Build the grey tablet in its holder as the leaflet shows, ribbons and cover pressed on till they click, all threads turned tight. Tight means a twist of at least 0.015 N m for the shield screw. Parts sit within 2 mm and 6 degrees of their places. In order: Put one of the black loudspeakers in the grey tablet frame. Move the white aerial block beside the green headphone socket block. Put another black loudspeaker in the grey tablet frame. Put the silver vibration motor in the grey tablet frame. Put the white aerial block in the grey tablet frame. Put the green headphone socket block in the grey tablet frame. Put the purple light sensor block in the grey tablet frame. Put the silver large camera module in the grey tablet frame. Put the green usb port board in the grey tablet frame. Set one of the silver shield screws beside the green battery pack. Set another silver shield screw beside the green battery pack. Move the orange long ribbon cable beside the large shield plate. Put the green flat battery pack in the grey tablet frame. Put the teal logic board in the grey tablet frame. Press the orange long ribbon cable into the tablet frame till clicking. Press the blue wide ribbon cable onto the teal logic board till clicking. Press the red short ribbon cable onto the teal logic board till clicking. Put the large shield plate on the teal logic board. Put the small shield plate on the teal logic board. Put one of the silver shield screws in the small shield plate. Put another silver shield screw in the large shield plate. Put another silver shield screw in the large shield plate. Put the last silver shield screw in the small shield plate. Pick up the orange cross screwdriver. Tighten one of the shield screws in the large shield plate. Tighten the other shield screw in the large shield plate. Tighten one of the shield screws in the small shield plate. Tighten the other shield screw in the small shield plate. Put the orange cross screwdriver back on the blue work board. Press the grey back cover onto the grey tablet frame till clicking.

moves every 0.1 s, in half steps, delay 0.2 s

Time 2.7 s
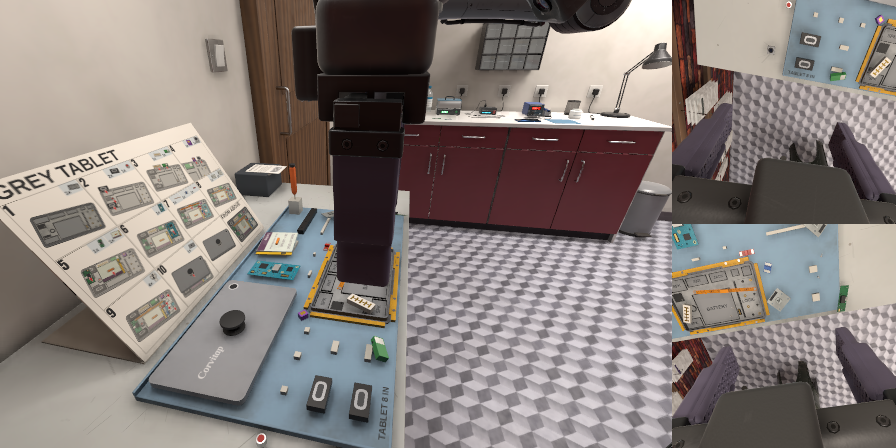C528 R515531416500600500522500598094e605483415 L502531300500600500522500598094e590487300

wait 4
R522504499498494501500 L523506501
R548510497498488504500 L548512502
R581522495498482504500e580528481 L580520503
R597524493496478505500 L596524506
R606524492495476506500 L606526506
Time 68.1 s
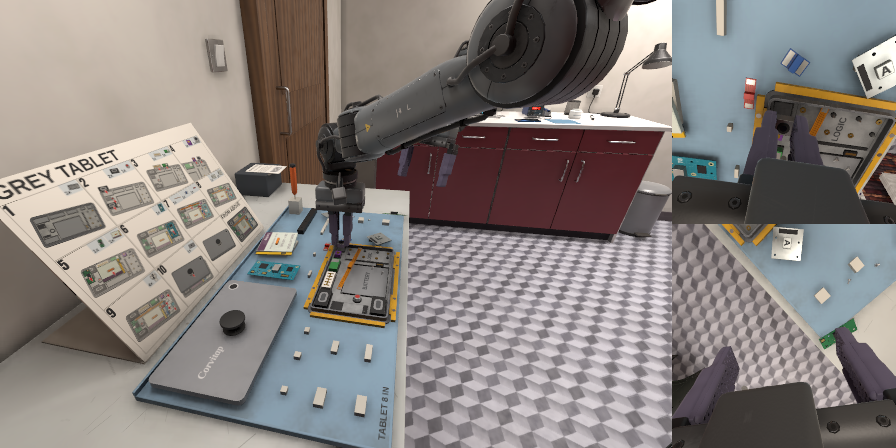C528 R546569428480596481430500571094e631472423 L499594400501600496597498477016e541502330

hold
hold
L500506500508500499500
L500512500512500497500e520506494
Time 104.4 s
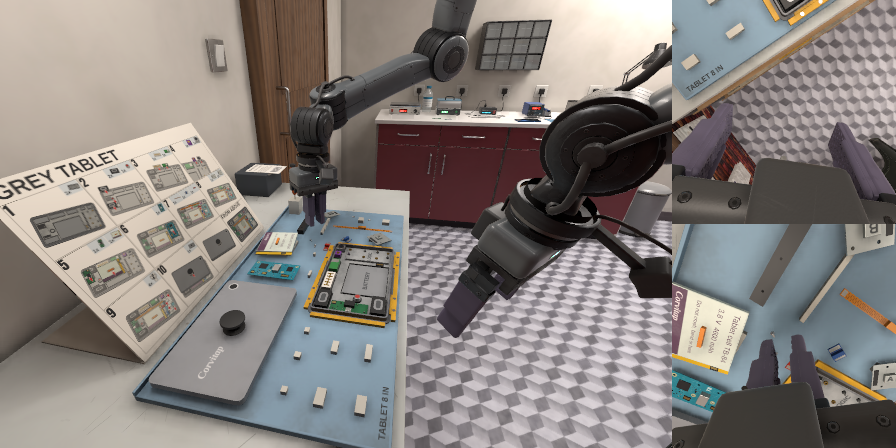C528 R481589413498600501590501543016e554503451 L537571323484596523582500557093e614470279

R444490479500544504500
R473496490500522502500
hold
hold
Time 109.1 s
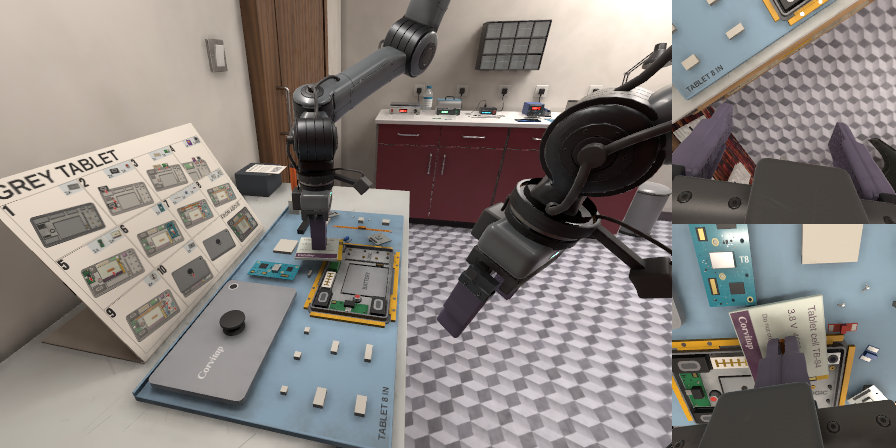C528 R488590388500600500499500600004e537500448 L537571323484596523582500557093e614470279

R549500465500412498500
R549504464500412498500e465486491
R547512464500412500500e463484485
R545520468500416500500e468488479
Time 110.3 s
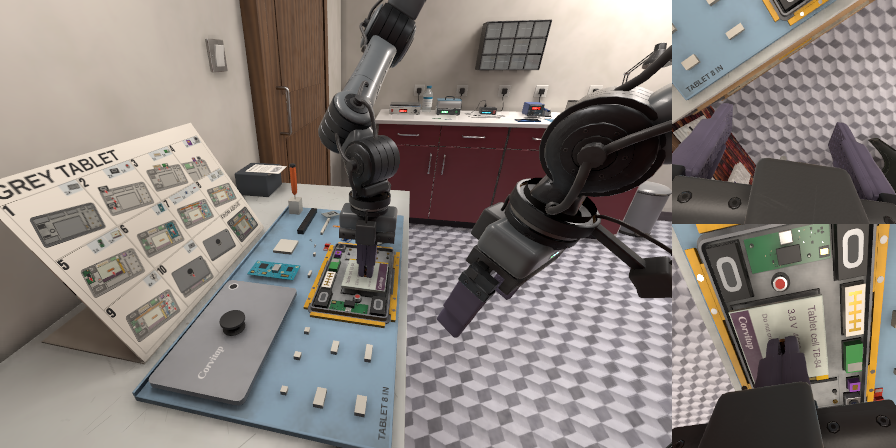C528 R510595373500600500402500522004e524494443 L537571323484596523582500557093e614470279

R500516500
R502512500498500500500
hold
hold
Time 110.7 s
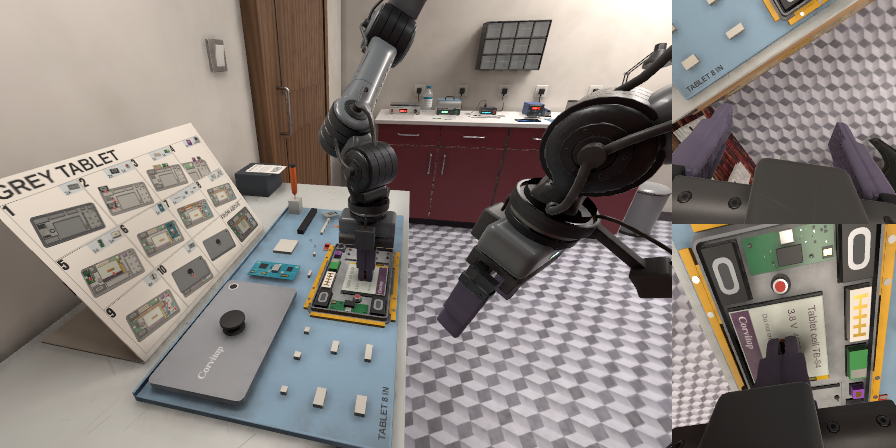C528 R510597373500600500402500522004e524495442 L537571323484596523582500557093e614470279

hold
R500500500500500500510
R500500500500500500506
hold
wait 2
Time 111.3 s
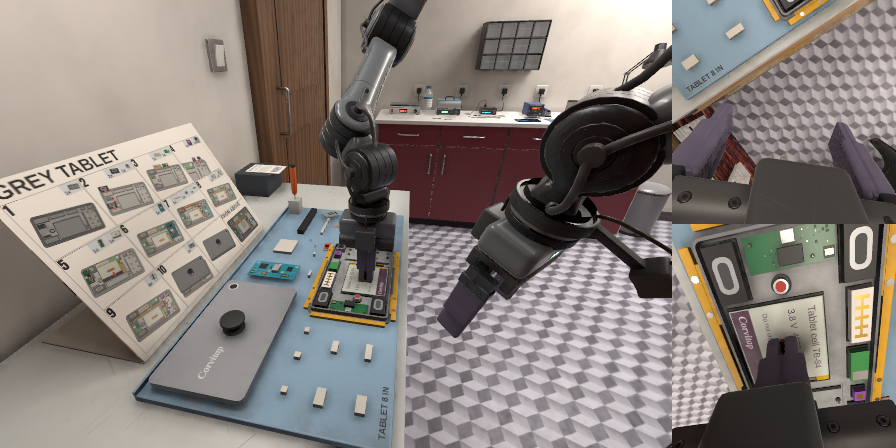C528 R510598373500600499402501522010e524495442 L537571323484596523582500557093e614470279

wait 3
R500486500
R498472500500500500513
R486472503
R468480507
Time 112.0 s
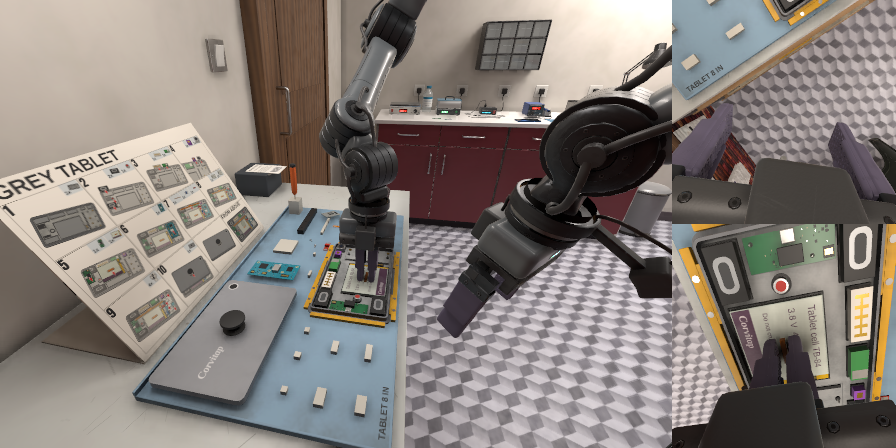C528 R510596373500600499402501522010e524495443 L537571323484596523582500557093e614470279

R437486510
R409488514
R395486517
R391486520
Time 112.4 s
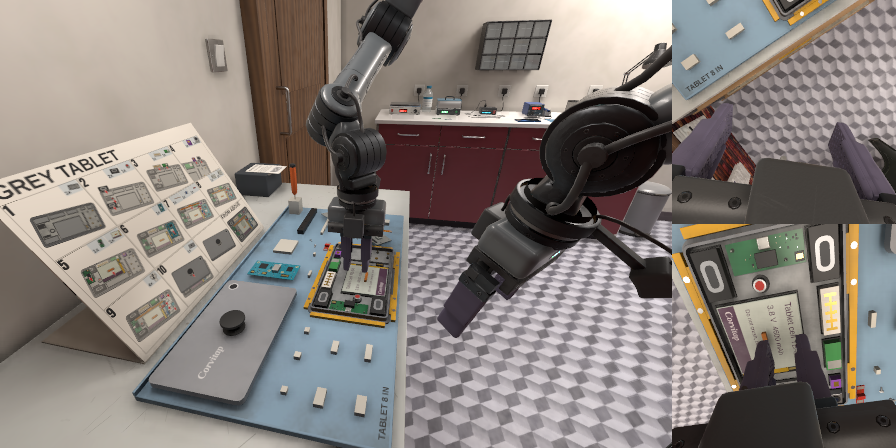C528 R503592374500600499402500522023e522493444 L537571323484596523582500557093e614470279

R391486518502500500500
R395486517
R417488513e461466467
R443490511
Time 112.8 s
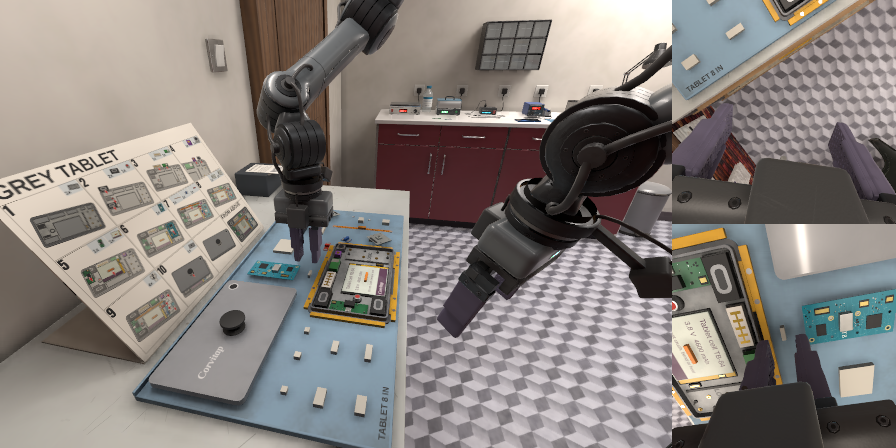C528 R479589379501600500402501522023e512487438 L537571323484596523582500557093e614470279

R470494505
hold
hold
hold
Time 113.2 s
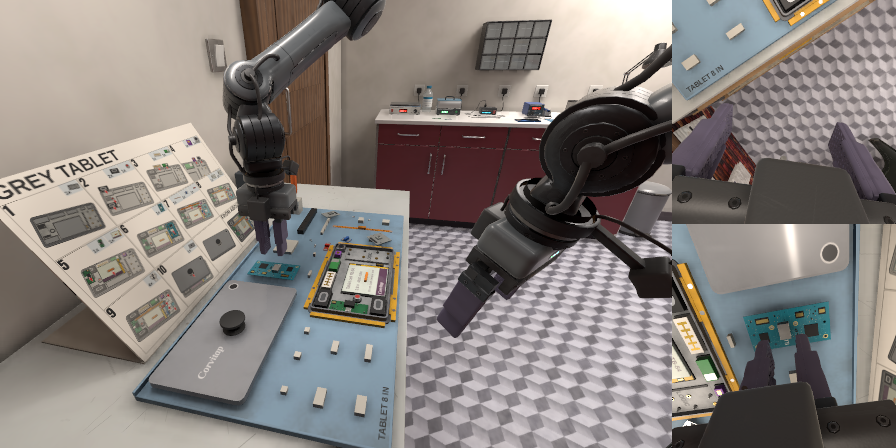C528 R465587381501600500402501522023e506481433 L537571323484596523582500557093e614470279

R500516500
R500530500
R502540500
R502542500498500502500
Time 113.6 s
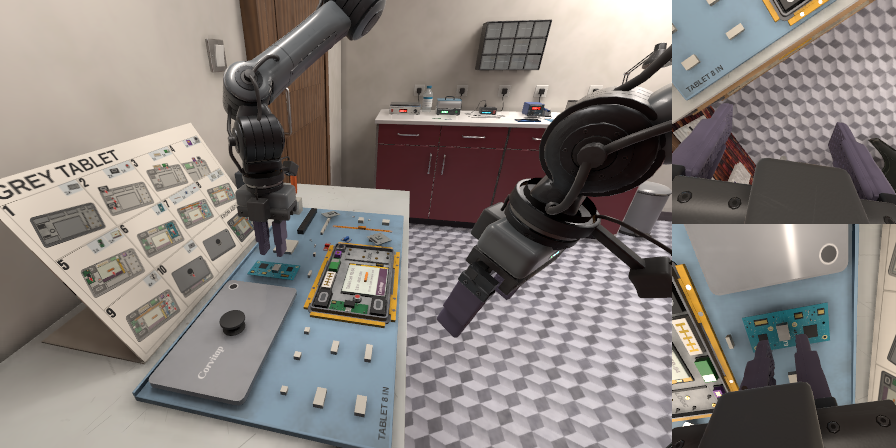C528 R465588381501600500402500522023e506481432 L537571323484596523582500557093e614470279

R502532500
R502520502
R498510500
hold
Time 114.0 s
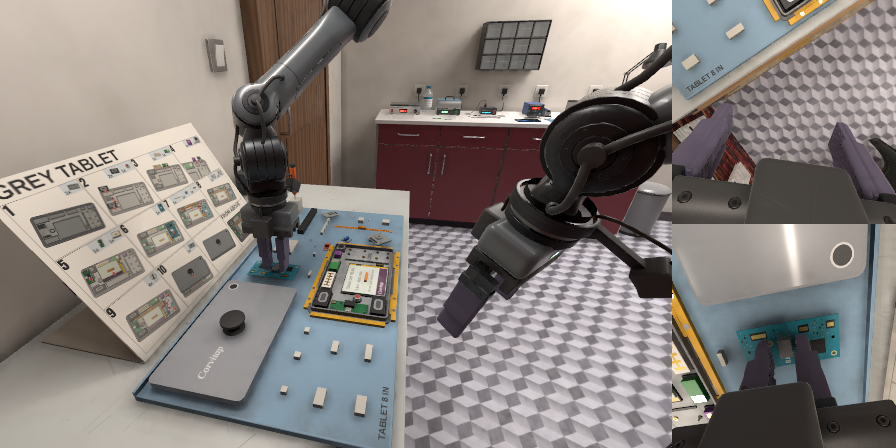C528 R466596381500600500402500522023e508483426 L537571323484596523582500557093e614470279

hold
R500500502500500500496
hold
R500500500500500500496
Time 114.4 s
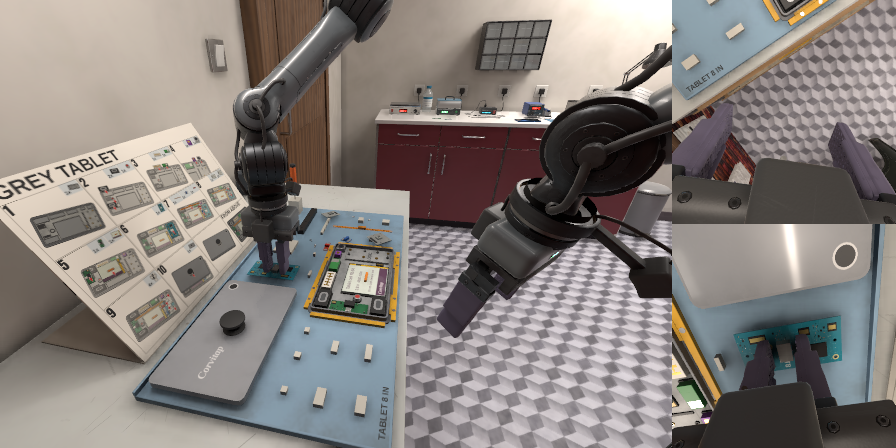C528 R466597381500600499402500522023e508483424 L537571323484596523582500557093e614470279

hold
R500500500500500500496
R500500500
R500500500500500500496
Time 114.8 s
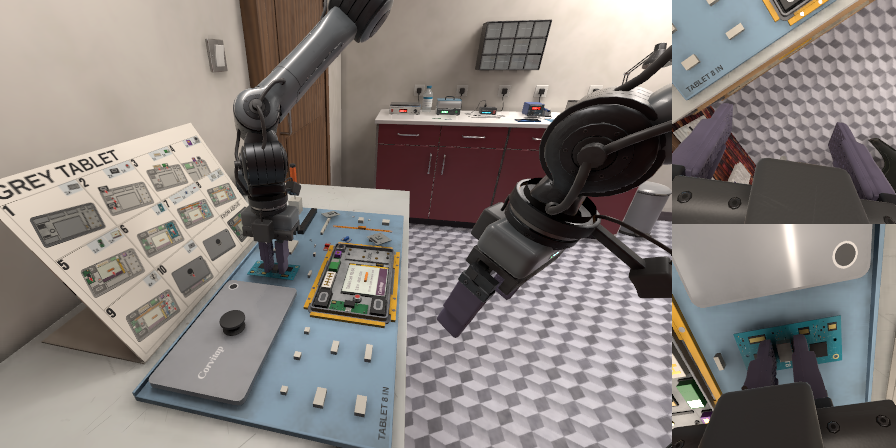C528 R466597381500600499402500522019e508483424 L537571323484596523582500557093e614470279

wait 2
R500500500500500500496
hold
R500500500500500500496
hold
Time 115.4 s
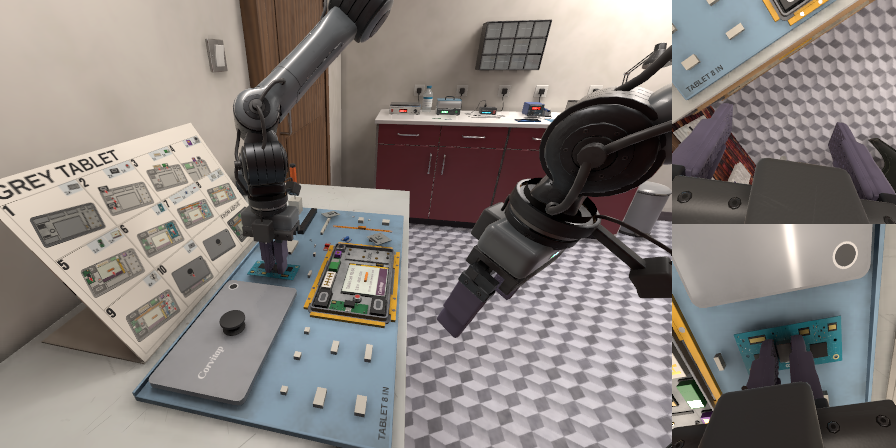C528 R466597381500600499402500522015e508483424 L537571323484596523582500557093e614470279

R500500500500500500497
hold
R500500500500500500497
R500500500500500500505
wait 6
R500484500
R502470500
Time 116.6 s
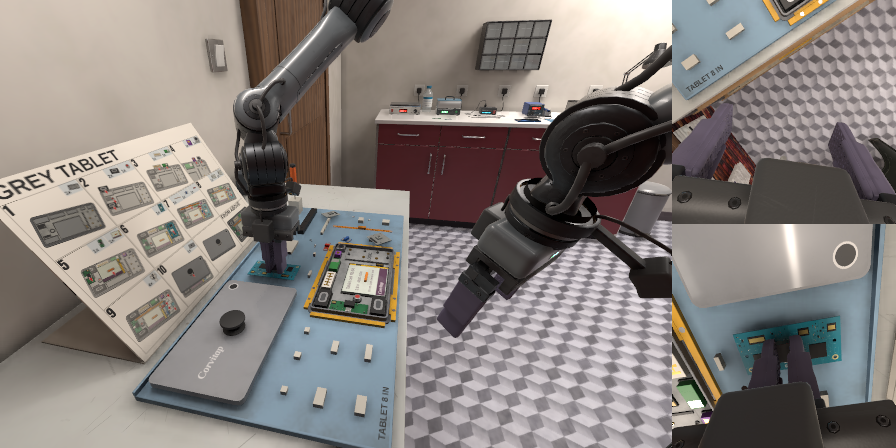C528 R466597381500600499402500522012e508483424 L537571323484596523582500557093e614470279

R509470505
R525480506
R555488513
R582490521
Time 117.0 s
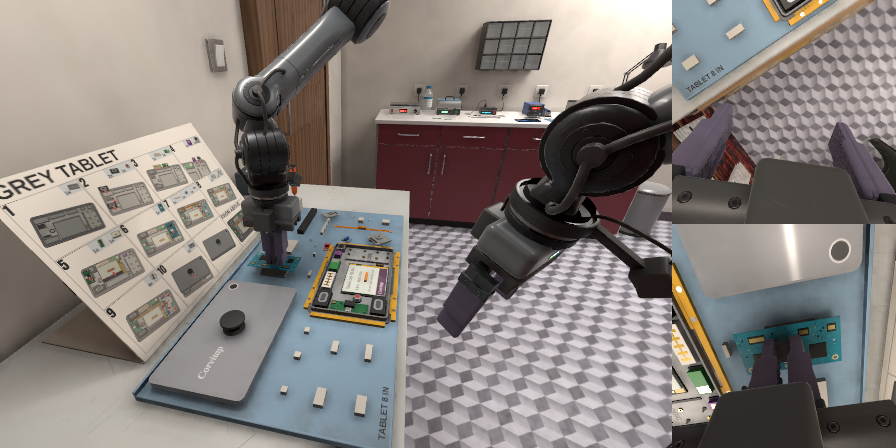C528 R467592381500600500402500522012e508483431 L537571323484596523582500557093e614470279

R599496527
R601500525e540520569
R603500525e542516561
R601502525e545514556
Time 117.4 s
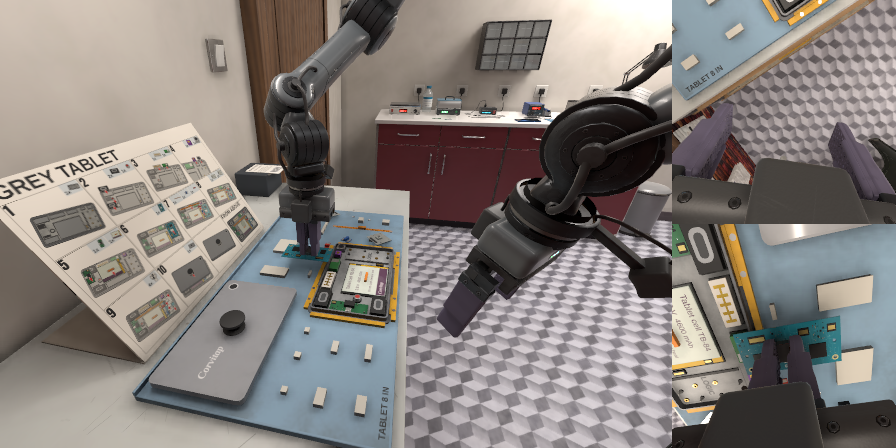C528 R485590386500600500402500522012e515488446 L537571323484596523582500557093e614470279

R594512524e542512544
R582522521
R562522515500500500500
R539518511
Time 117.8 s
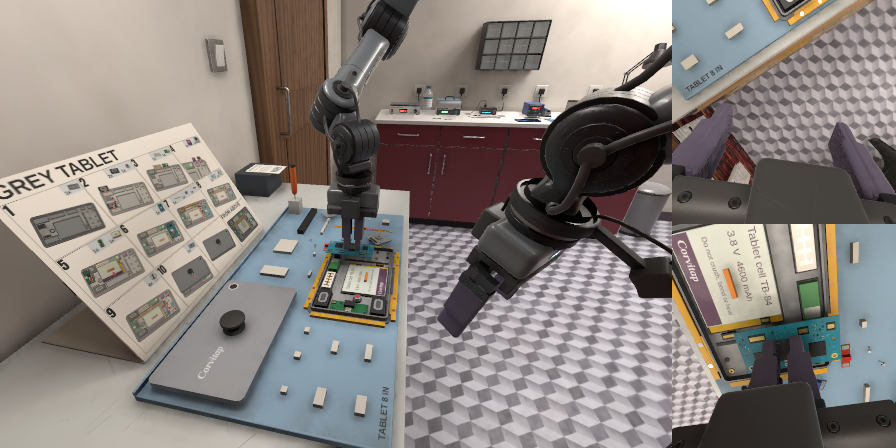C528 R507592391500600500402500522012e524491459 L537571323484596523582500557093e614470279

R518512504
hold
R500500500
hold
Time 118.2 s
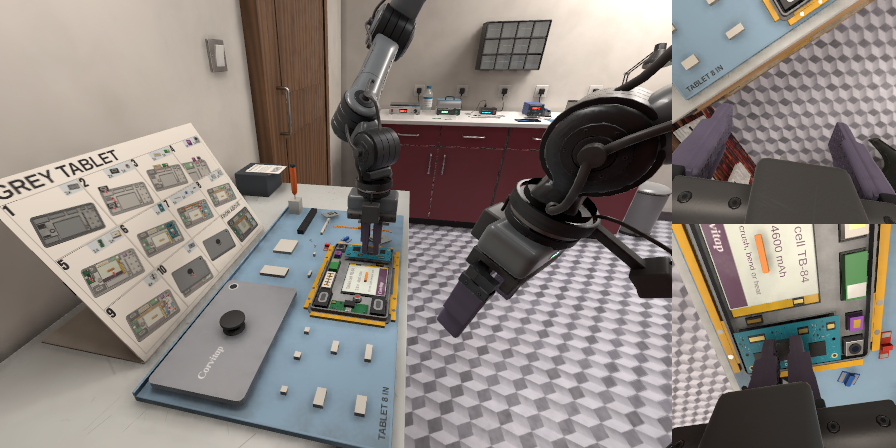C528 R514596393500600500402500522012e529492463 L537571323484596523582500557093e614470279

hold
R498504500
R498510500
R500510500
R500508500
hold
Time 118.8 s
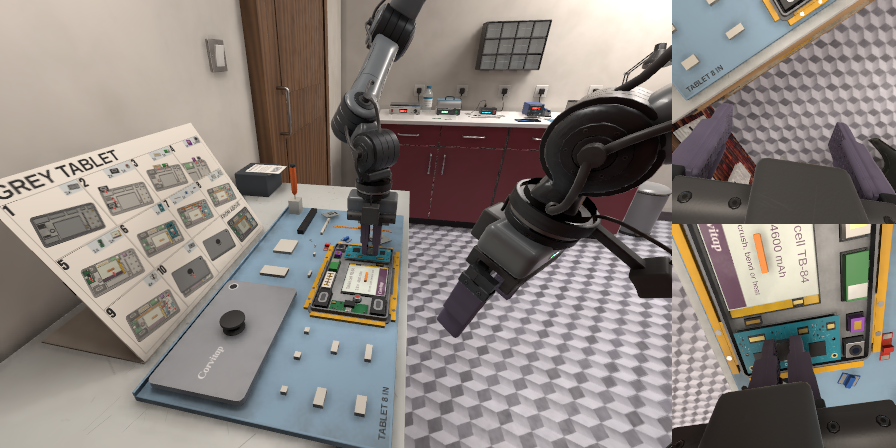C528 R514597393500600500402500522012e529492462 L537571323484596523582500557093e614470279

R500502500
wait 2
R500502500502500500510
R500502500502500500505
hold
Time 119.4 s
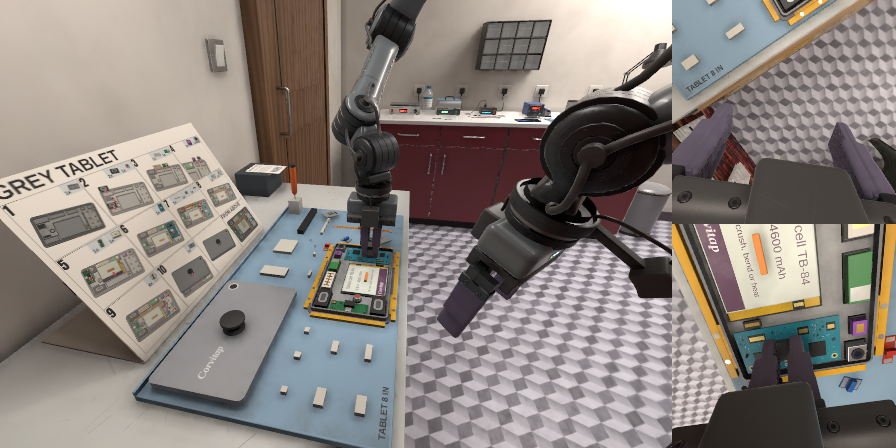C528 R514598393500600500402500522012e529492462 L537571323484596523582500557093e614470279

hold
hold
hold
hold
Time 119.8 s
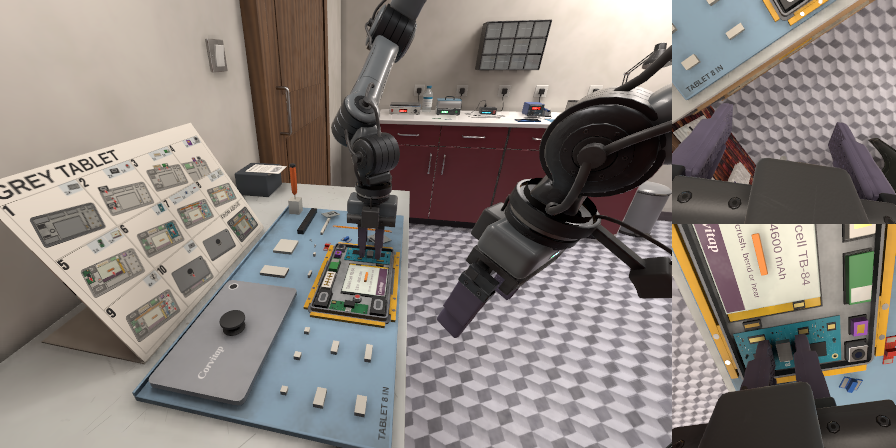C528 R514598393500600500402500522022e529492461 L537571323484596523582500557093e614470279

hold
R500484500
R500470502500500500513
R499474516
R499484534
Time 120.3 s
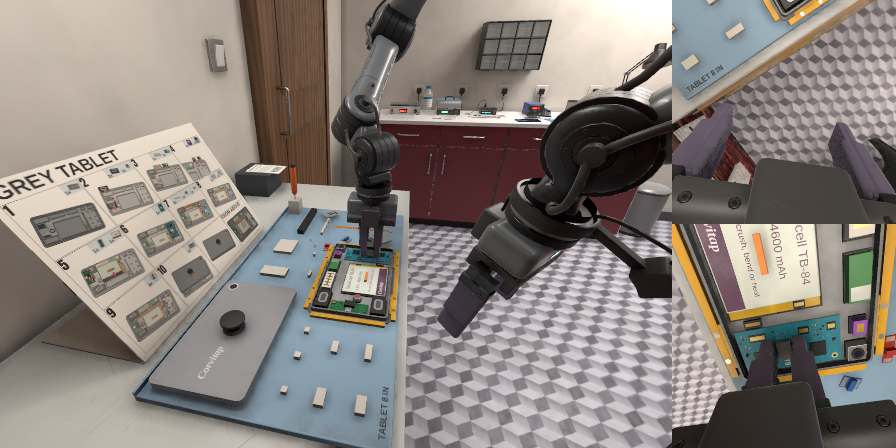C528 R514596393500600501402500522017e529492462 L537571323484596523582500557093e614470279

R498488564
R496488591e507466576
R495488605e511456583
R497486601e517456579
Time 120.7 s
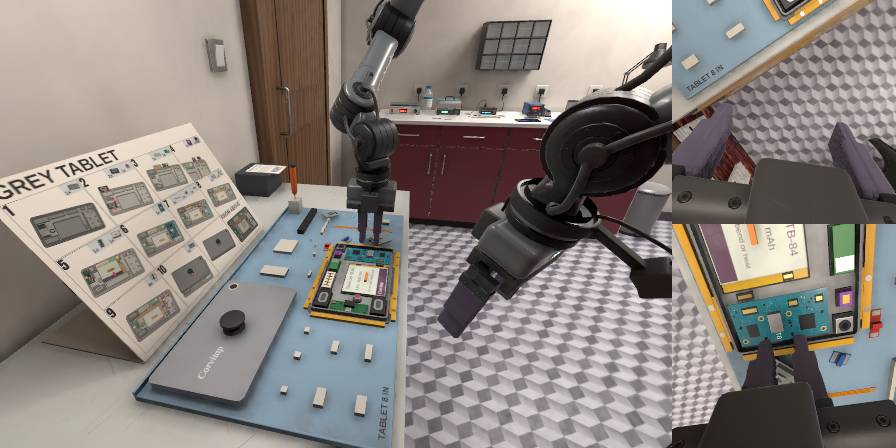C528 R514592401500600501402500522027e530490470 L537571323484596523582500557093e614470279

R499488580
R499492556
R498496526
hold
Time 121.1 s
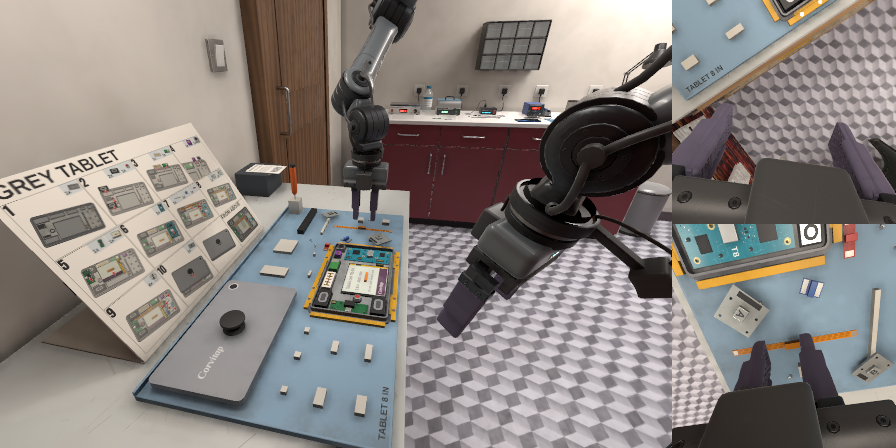C528 R513589422500600501402500522030e533481486 L537571323484596523582500557093e614470279

R500500500
hold
R500502500
R498514500
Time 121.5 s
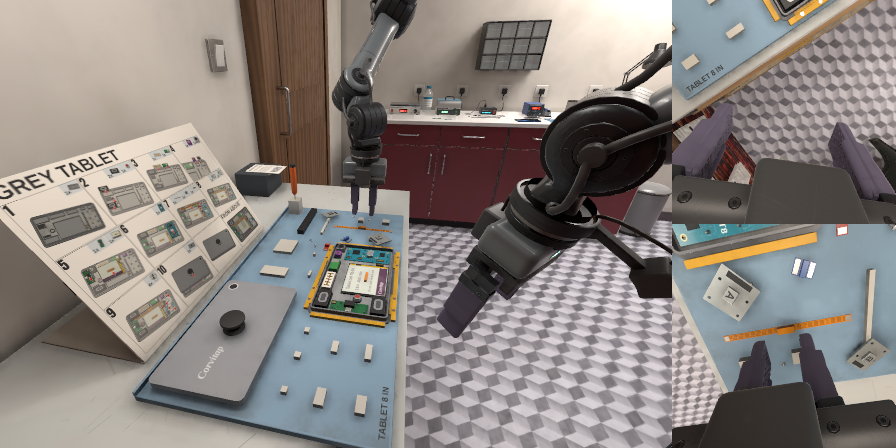C528 R513589426500600500402500522030e534479489 L537571323484596523582500557093e614470279

R498528502498500498500
R498538502
R498542502
R500534500
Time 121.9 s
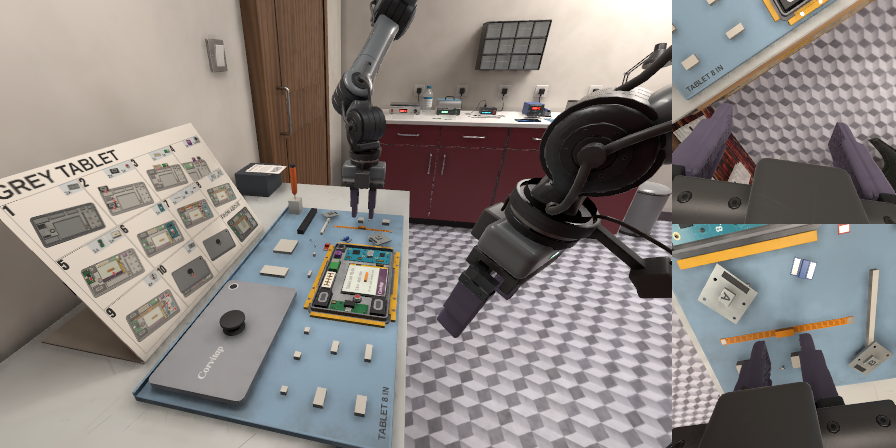C528 R513592426501600500402501522030e534480487 L537571323484596523582500557093e614470279

R500520500
R500508502
hold
hold
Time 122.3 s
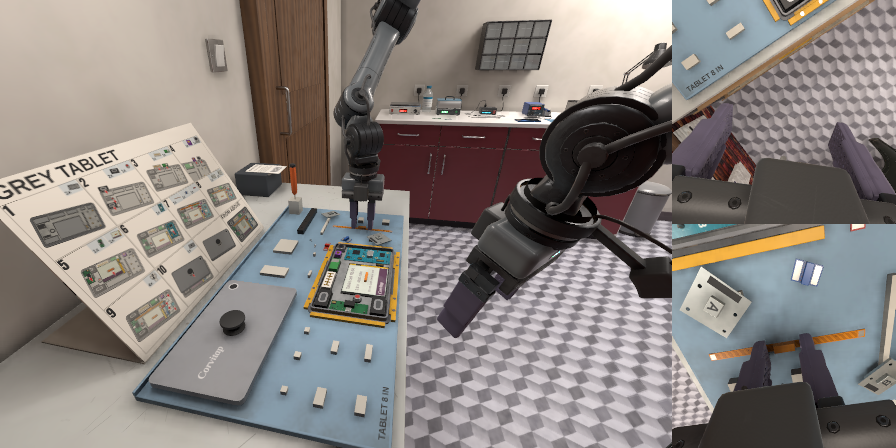C528 R512599426501600500402501522030e534482484 L537571323484596523582500557093e614470279

R500500500500500500494
hold
hold
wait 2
R500500500500500500494
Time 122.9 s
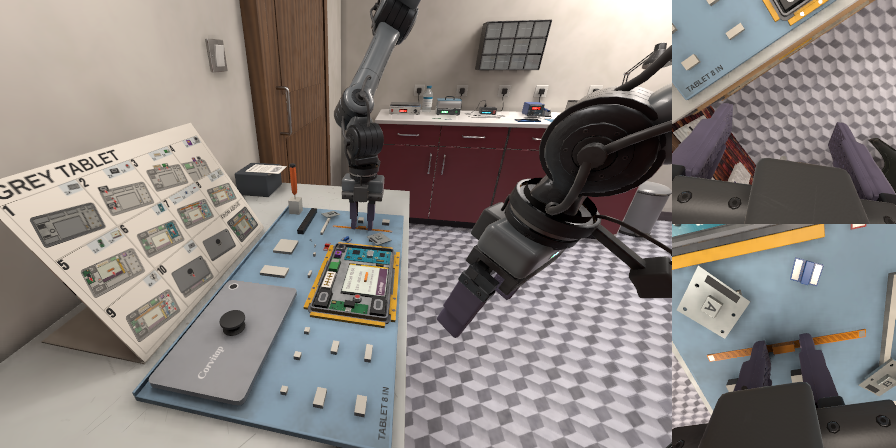C528 R512599426501600500402501522029e534482484 L537571323484596523582500557093e614470279

hold
R500500500500500500494
hold
hold
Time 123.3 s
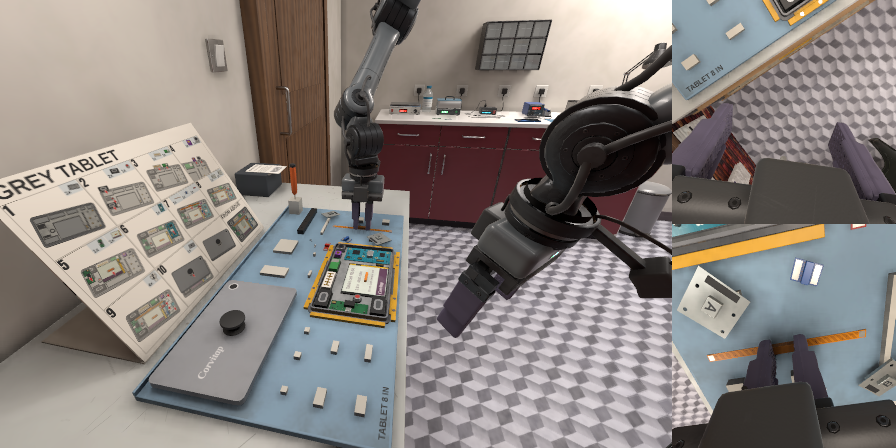C528 R512599426501600500402501522020e534482484 L537571323484596523582500557093e614470279

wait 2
R500484500
R500470500
R498470496500504500500
R495476486500514500500
R490480459500534500500
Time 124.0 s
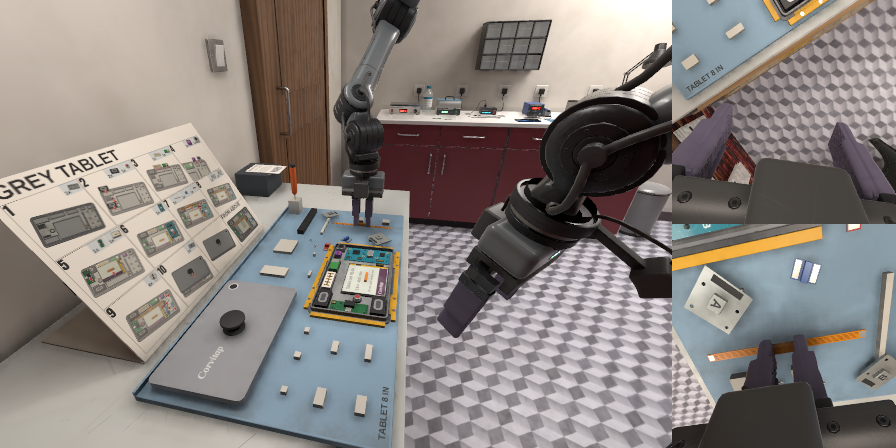C528 R513596426501600500402501522019e534481486 L537571323484596523582500557093e614470279

R484482433500556500500e494528458
R479490418502570500500
R476496414502576500500
R478500412500578500500
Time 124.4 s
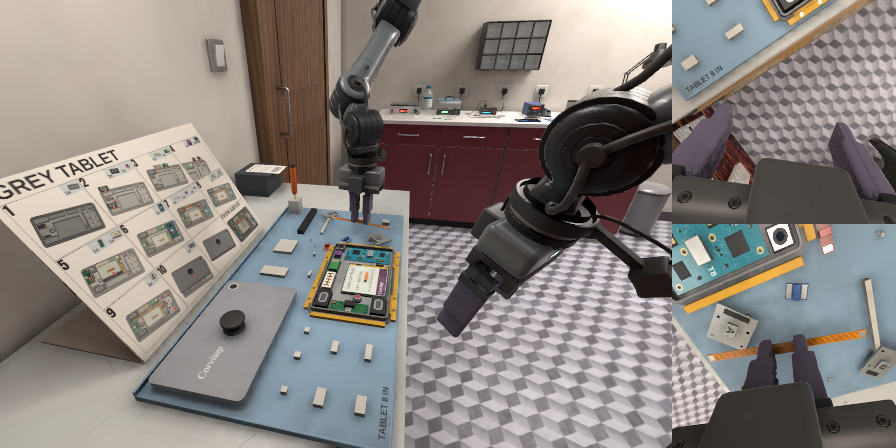C528 R510591418501600499411501546019e534484482 L537571323484596523582500557093e614470279

R478502410500580500500
R476502410500580500500
R476502412500578500500
R479510418502574502500e509524417
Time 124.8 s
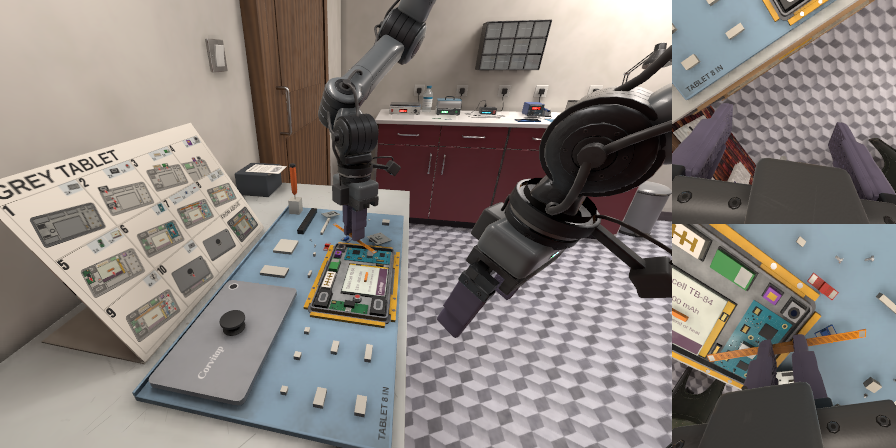C528 R505591399501600500452501588019e536494465 L537571323484596523582500557093e614470279

R481518423502568502500e503516423
R485518441500552502500
R490516461498534500500
R494510482500516500500
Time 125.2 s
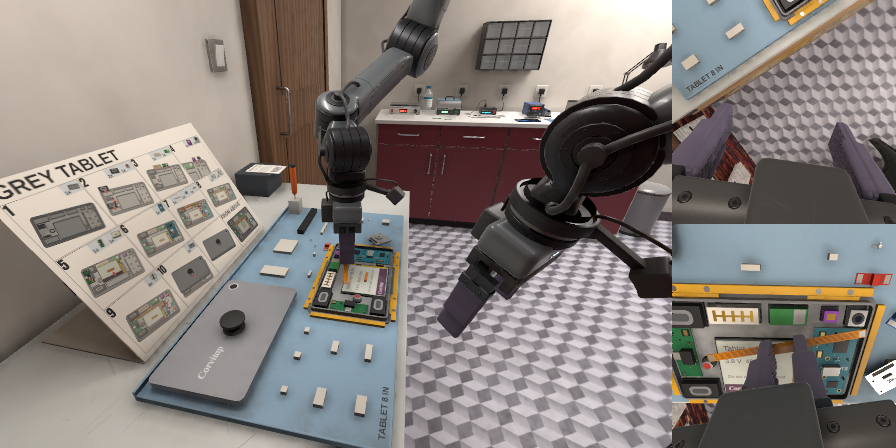C528 R500593380500600501507499600019e539500446 L537571323484596523582500557093e614470279

hold
R498500500500500502500
R500500502
hold
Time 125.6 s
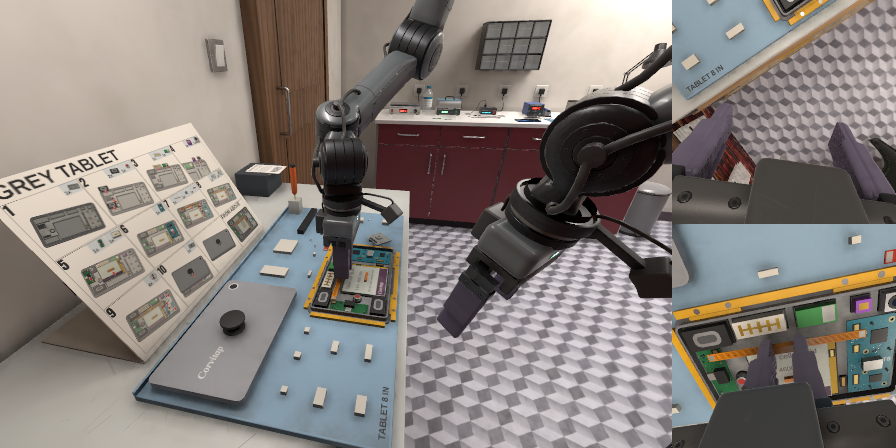C528 R499595375501600500523499597019e539501440 L537571323484596523582500557093e614470279

R500500500498500498500
R500504500495500488500
R500508500494498482500
R500510498495498486500
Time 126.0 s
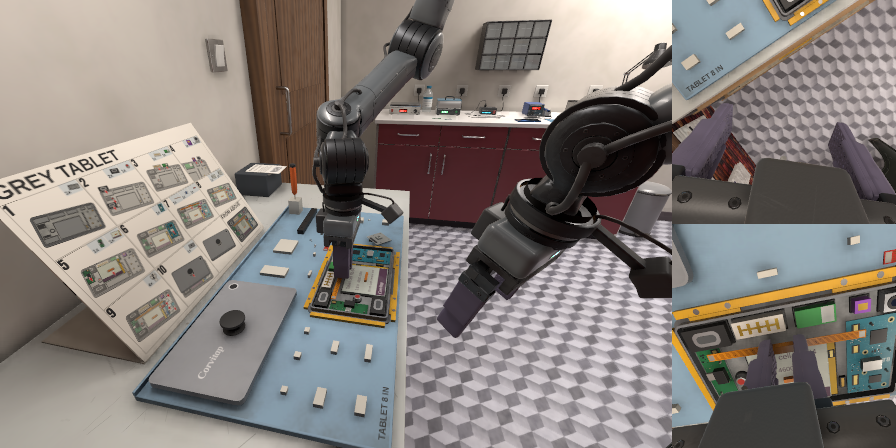C528 R499595375500600500523500597019e539501441 L537571323484596523582500557093e614470279

R502508498
R502506502
hold
hold
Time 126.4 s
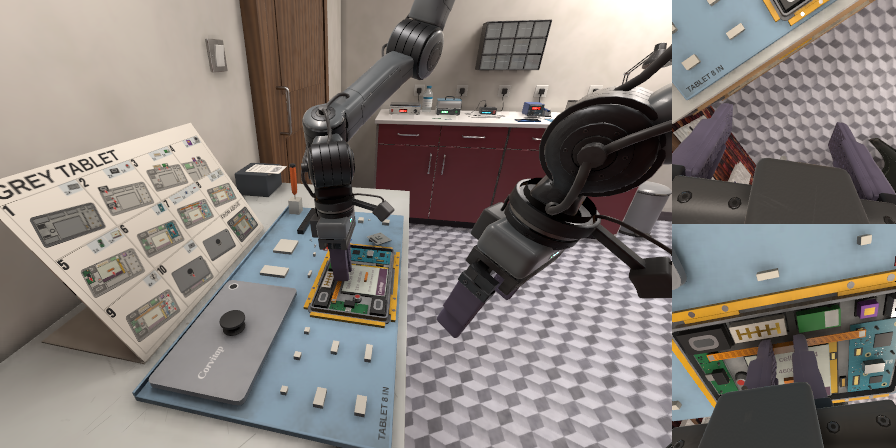C528 R499597375509599497522501597019e538501437 L537571323484596523582500557093e614470279

R500502500
hold
R500504500
R500508500
R500512500
R500514500
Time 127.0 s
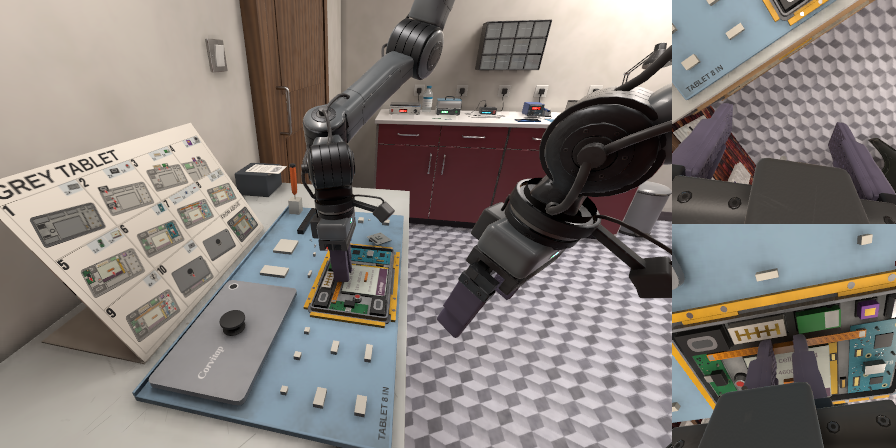C528 R499597375509600497522501597019e538501437 L537571323484596523582500557093e614470279

hold
hold
R500502500
R500496502
R500494502
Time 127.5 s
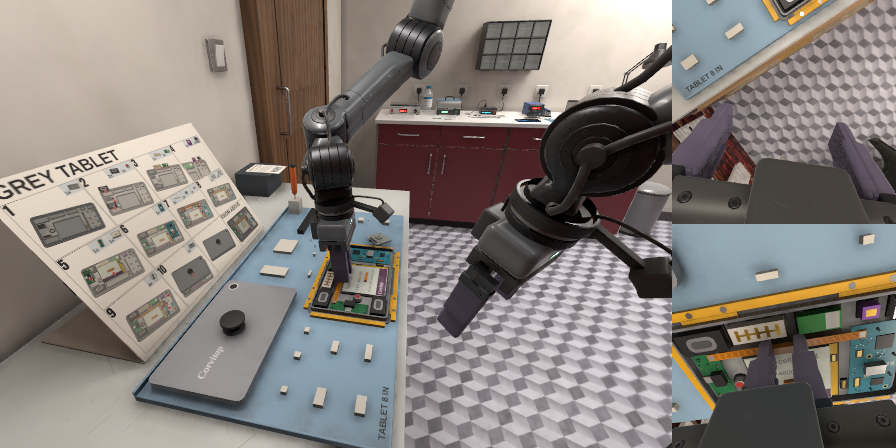C528 R499598375510599497522501598019e537500436 L537571323484596523582500557093e614470279

R498494500
hold
hold
R498494500500500500510
R498494500500500500506
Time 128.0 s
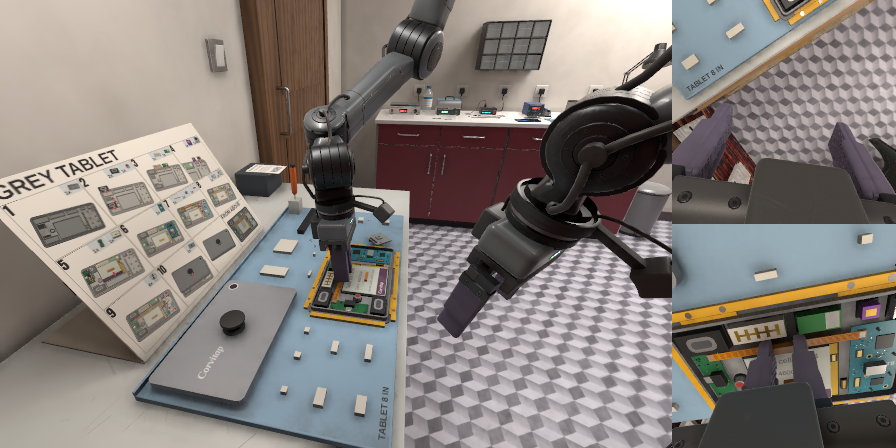C528 R499598375510599497522501597019e538501437 L537571323484596523582500557093e614470279

hold
hold
hold
hold
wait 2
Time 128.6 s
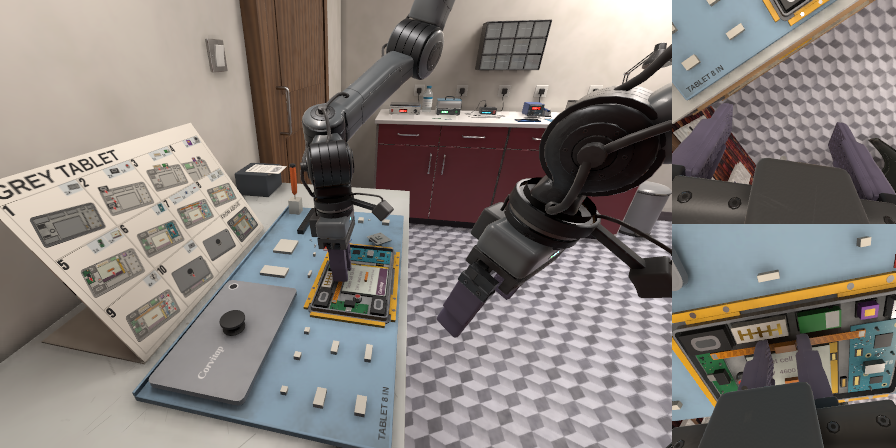C528 R499597375509599496522501597025e538501437 L537571323484596523582500557093e614470279

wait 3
R502502500
hold
R502500498
hold
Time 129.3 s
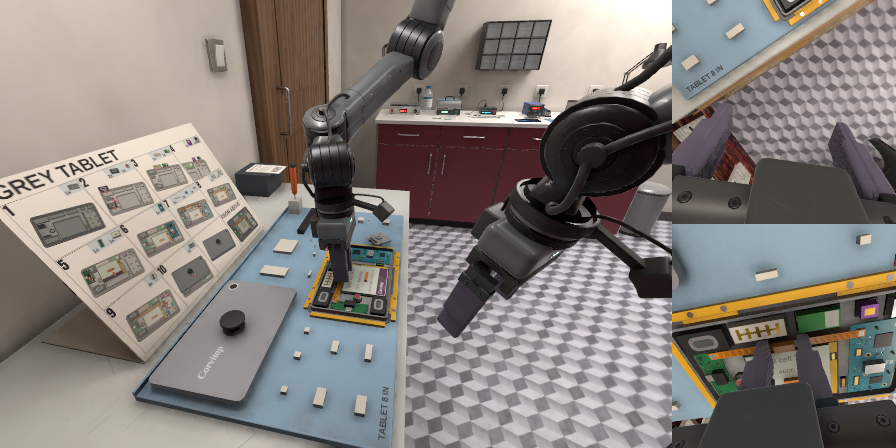C528 R499597375510599497522501597025e538501437 L537571323484596523582500557093e614470279

hold
R498484502
R498472504500498500494
R499478516498488500500
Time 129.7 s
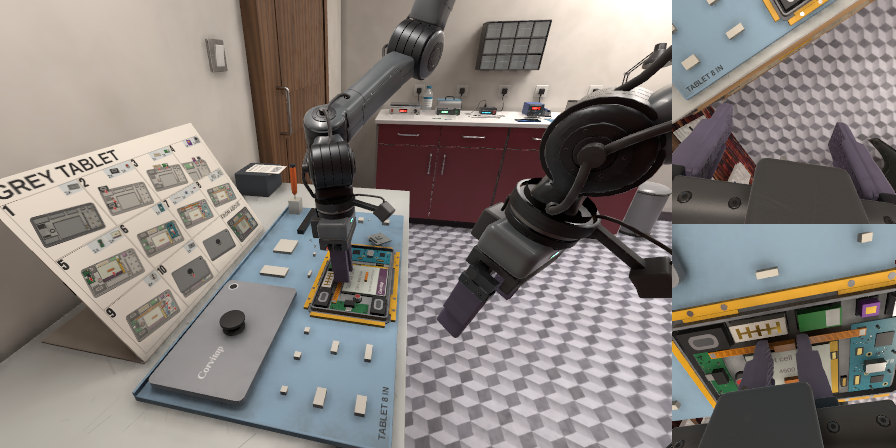C528 R499597375510599497522501597025e538501437 L537571323484596523582500557093e614470279

R501488532496472500500
R501492560492450503500e487490561
R503492580490434505497e482482586
R504492594488426505500
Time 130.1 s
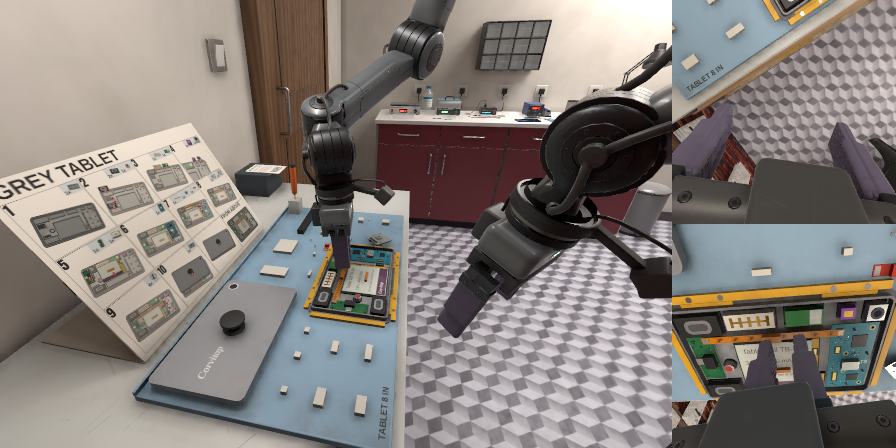C528 R499592380509599495507504600019e539501441 L537571323484596523582500557093e614470279

R506490592488422505500
R504490590488422505500
R504490586488426505500
R504492570490442505500
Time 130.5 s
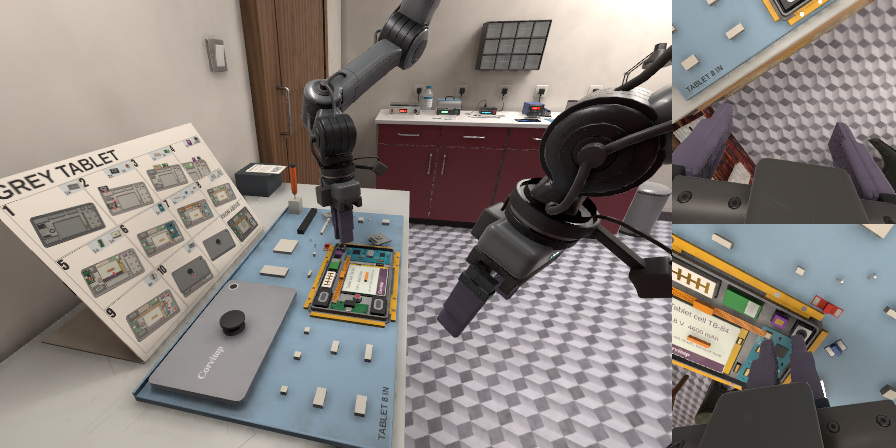C528 R500590400508599492451511587016e536496461 L537571323484596523582500557093e614470279

R504494548494460505500
R500496522496480502500
hold
hold
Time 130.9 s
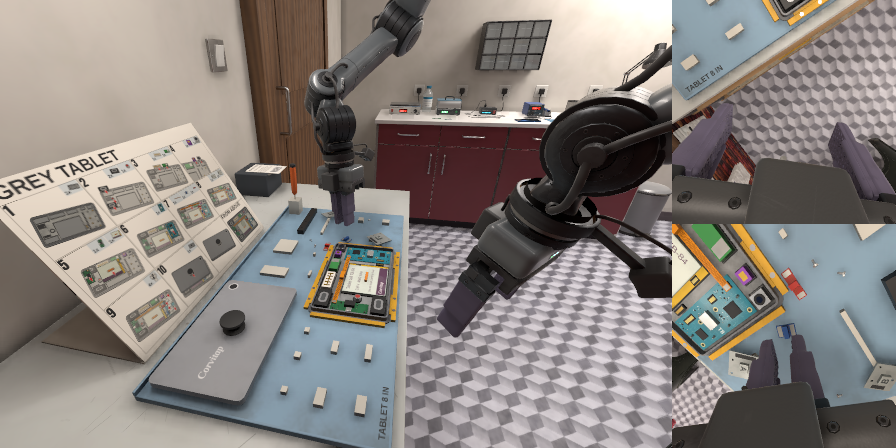C528 R501588413508599489422513561016e536489476 L537571323484596523582500557093e614470279

R500502498502500500500
hold
R500500500
hold
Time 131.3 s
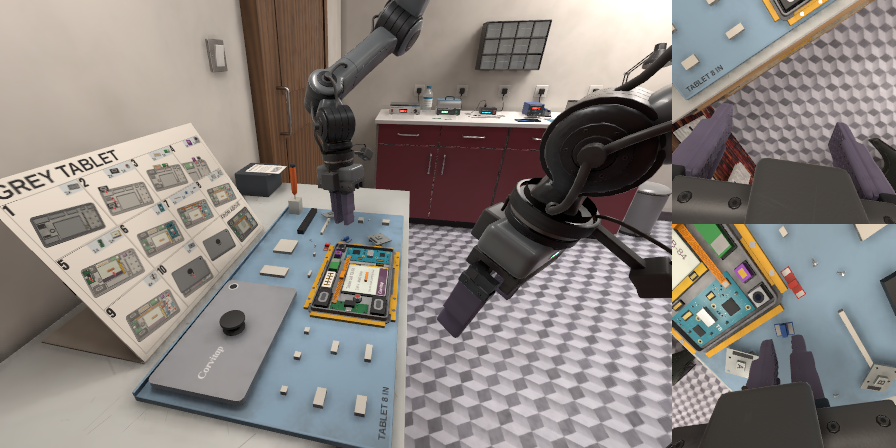C528 R501588413509599490421513560016e535488476 L537571323484596523582500557093e614470279

hold
hold
R500500502
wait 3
R502514498504500504500
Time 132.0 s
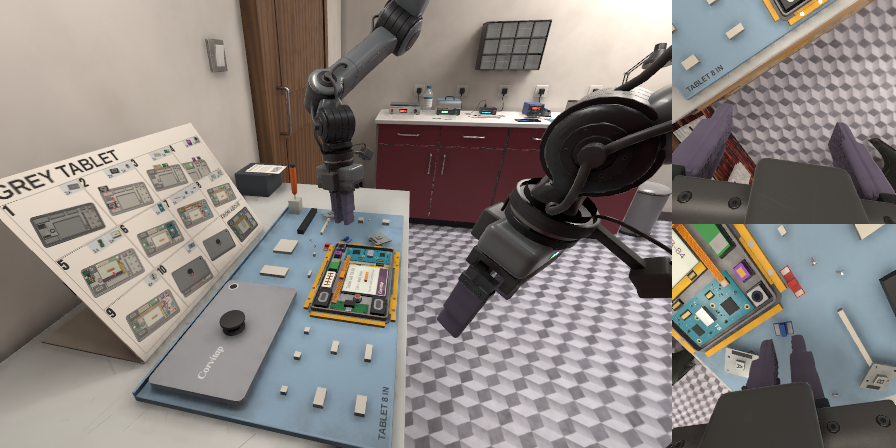C528 R501588414509599490421513560016e535488477 L537571323484596523582500557093e614470279

R506528497511498509500
R508540495513498511500
R506542497513500511500
R504532500509500507500
